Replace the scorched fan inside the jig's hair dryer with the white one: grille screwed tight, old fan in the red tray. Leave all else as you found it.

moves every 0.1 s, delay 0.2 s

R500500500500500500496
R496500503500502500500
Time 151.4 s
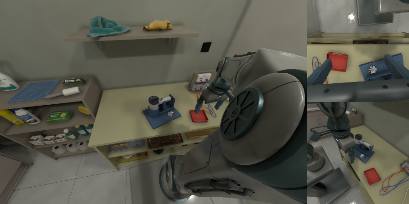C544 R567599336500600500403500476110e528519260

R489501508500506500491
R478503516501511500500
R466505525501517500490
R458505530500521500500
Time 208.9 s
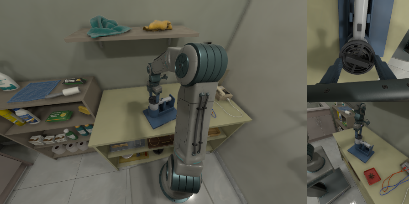C544 R499624386500600500574500433065e526526312

R500499500501446500464
R500499500501455500500
R500500500500467500500
R500500500500483500500
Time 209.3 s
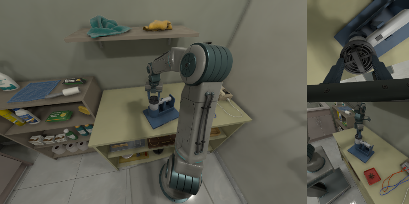C544 R499624386500600500600500503029e529527312

hold
R500500499500499500500
R500500500500500500500
hold
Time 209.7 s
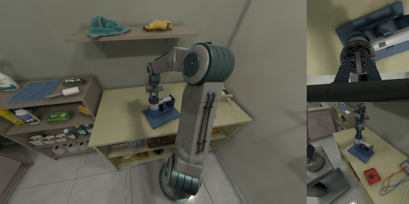C544 R499624386500600500598500519029e530527313

R500500500
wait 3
R500500500500500500470
hold
hold
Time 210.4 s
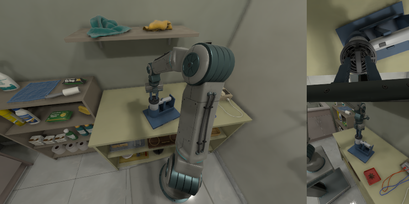C544 R499624386500600500598500518029e530527313

hold
R500500500500506500500
R500500500500518500500
R500500500500532500500
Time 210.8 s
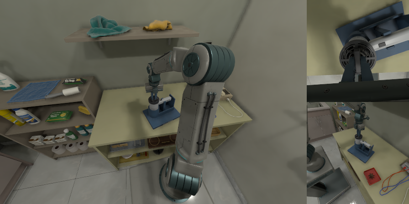C544 R499624386500600500598500517010e530527312

R500500500500546500500
R500501500499554500500
R500501500499557500500
R500501499499557500500
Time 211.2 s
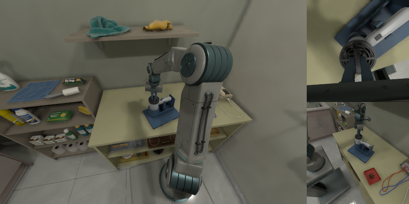C544 R499624386500600500593501464010e527527312

R500501499499557500500
R500501499499557501500
R500501500499557501500
R500501500499558501500
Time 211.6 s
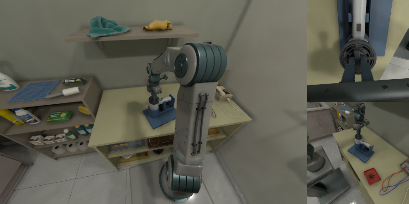C544 R499624386500600501535501406010e523526310

R500501500499558501500
R500501499499557502500
R500501499499557502500
R500501500499557501500
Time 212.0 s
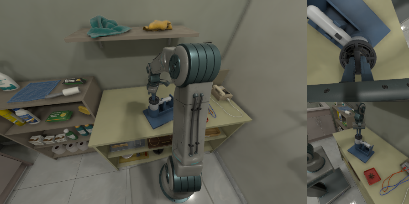C544 R499624386501600501453501412010e519526309

R500501500499557501500
R500501500499558501500
R499501499499558501500
R499501499499557501500
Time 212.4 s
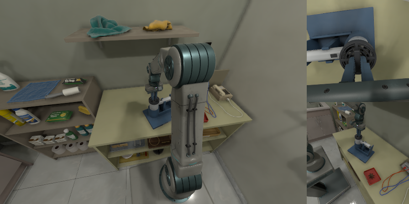C544 R500624386500600500403500477010e516526309

R499501499500557501500
R499502500500557501500
R499502500499557501500
R499502500499557501500
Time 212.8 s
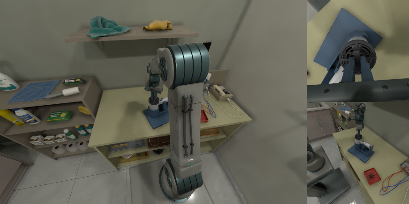C544 R500624386501600500419500558010e513526308

R499502500500558501500
R499502499500558501500
R499502500500557501500
R499502500500557501500
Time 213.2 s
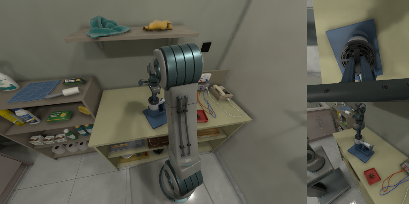C544 R500625386500600500490500600010e509526308

R499502500500557501500
R499502500500555500500
R499502500500551500500
R499502500500543500500
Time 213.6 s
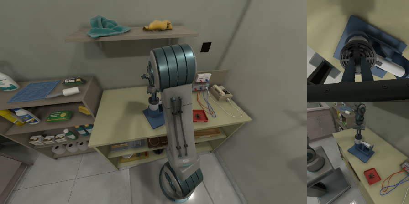C544 R500625386500600500568500574010e506527307

R500502500500534501500
R500502500500526501500
R500502500500519500500e490502500
R500502499499513500500e486503499
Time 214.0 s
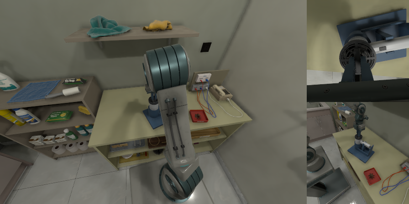C544 R499625386500600500597500524010e503527307

hold
hold
hold
R500502499500504500528
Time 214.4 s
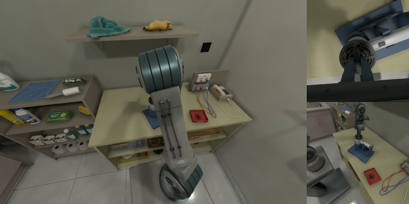C544 R499625386500600500599500513012e500528306

hold
hold
hold
R501498501
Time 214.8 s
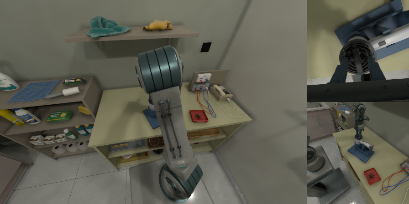C544 R499625386500600500599500511040e500528306

R500494500
R500486500e498498495
R500476500e497497492
R500467500e499496489
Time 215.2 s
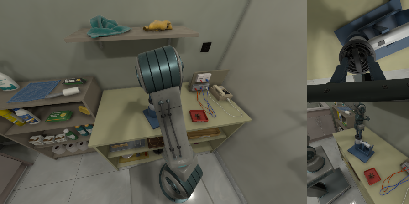C544 R499623386500600500600500510040e500527305

R501460500e500496488
R501463500e499497491
R500472500e499498494
R500484500
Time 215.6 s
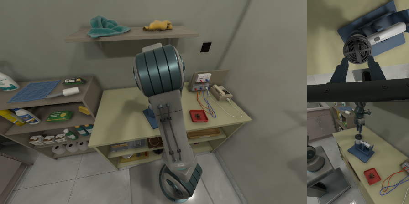C544 R500609386500600500600500510040e499526300

hold
hold
hold
hold
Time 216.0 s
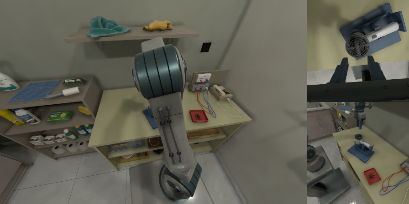C544 R499603386500600500600500510040e500525299

hold
hold
hold
hold
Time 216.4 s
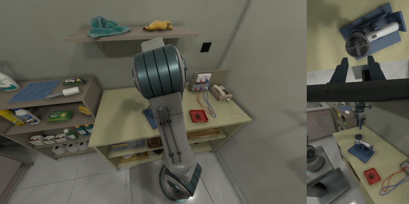C544 R499603386500600500600500510040e500525300

hold
hold
hold
